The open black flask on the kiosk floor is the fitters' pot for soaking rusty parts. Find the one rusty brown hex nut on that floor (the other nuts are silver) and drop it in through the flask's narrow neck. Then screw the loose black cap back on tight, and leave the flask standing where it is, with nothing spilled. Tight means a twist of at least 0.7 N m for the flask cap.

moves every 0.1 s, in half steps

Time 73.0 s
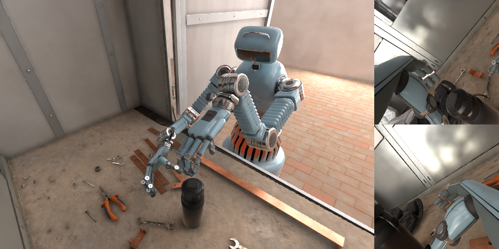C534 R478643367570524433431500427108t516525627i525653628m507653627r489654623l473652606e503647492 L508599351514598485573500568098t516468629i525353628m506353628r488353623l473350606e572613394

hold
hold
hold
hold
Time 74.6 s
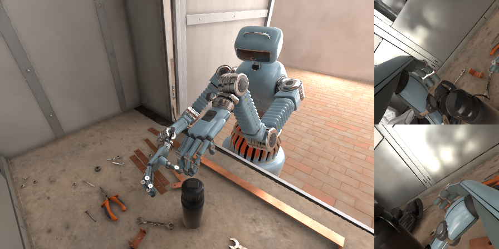C534 R478643367570524433431500427108t516525627i525653628m507653627r489654623l473652606e503647492 L508599351514598485573500568098t516468629i525353628m506353628r488353623l473350606e572613394

hold
hold
hold
hold
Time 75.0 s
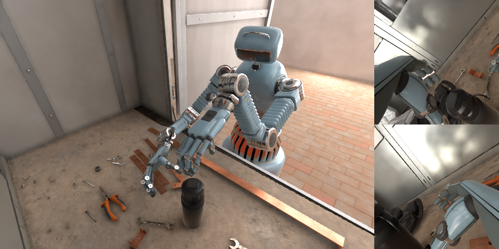C534 R478643367570524433431500427108t516525627i525653628m507653627r489654623l473652606e503647492 L508599351514598485573500568098t516468629i525353628m506353628r488353623l473350606e572613394

hold
hold
hold
hold
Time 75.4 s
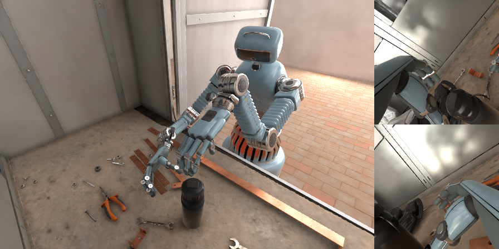C534 R478643367570524433431500427108t516525627i525653628m507653627r489654623l473652606e503647492 L508599351514598485573500568098t516468629i525353628m506353628r488353623l473350606e572613394

hold
hold
hold
hold
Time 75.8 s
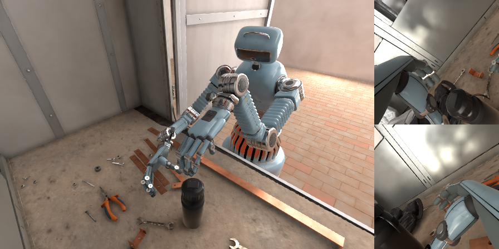C534 R478643367570524433431500427108t516525627i525653628m507653627r489654623l473652606e503647492 L508599351514598485573500568098t516468629i525353628m506353628r488353623l473350606e572613394

hold
hold
hold
hold
